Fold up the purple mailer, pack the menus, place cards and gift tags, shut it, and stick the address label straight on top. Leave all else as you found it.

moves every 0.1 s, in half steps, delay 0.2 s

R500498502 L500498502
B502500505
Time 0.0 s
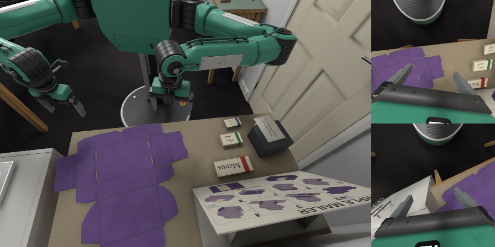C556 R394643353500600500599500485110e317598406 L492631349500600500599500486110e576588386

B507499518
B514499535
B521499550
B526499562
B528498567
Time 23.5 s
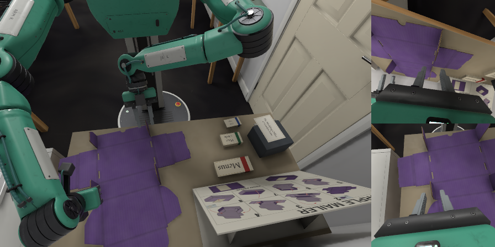C556 R431651285487587548596500528036e390582337 L468645343517578440596500528036e543566366

R498544512 L504558507489500495500e473544498
R498540512 L506556494e489534501
R499526510 L504536493
hold
hold
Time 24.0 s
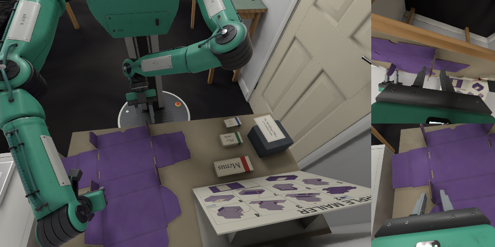C556 R430663287485585550596500528036e395588338 L467658349521567428596500528036e532576364

L501498502
hold
hold
R498496506
L502498501
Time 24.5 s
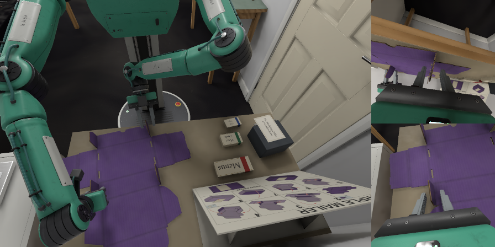C556 R430663287486586550596500528036e395588338 L467658349521567429596500528036e533576364

hold
hold
hold
R501496504500500500464 L501500502499500502464
hold
L501498502500500500500
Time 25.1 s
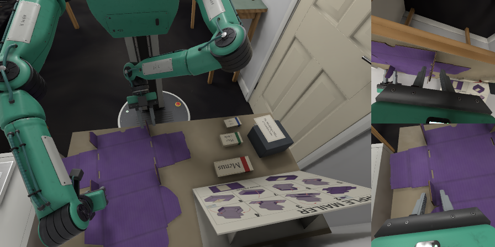C556 R430663287486586550596500528036e394588338 L468658349521567429596500528036e533576364

R499498504496500499500 L500498500502500501500
R496496505485500495500 L502496499516500503500
R495492509471498493500 L504494495529500507500
R496490513463498491500 L507492492535500509500e551474510
R500490515461500490500 L509492490537500509500e549472511
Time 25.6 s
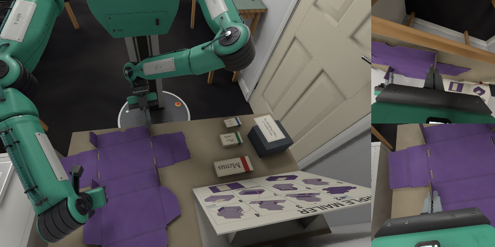C556 R430662288488591541596500528002e383586338 L468658348518575436596500528002e538575365

R504490516462498488500 L514492490539498510500e552480514
R507492517462498488500 L516494488538498512500e554486516
R509492517461498490500 L520496489536498511500e545490516
R513494519461498490500 L522496488536498511500e541496517
R513494521461496490500 L522498488536498511500e533498514
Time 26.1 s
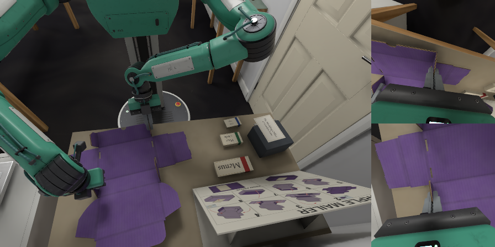C556 R431660291498600506596500526002e359581342 L471656345510593465596500527002e551569369

R513496521461496490500 L522500488537498509500e531508514
R513498521462496488500 L520500489535498509500e522516511
R514500521464496489500 L521502487535498509500e518520510
R514500523463498491500 L522504488537498509500e512522508
R514502523463498491500 L522504488537498509500e506526506
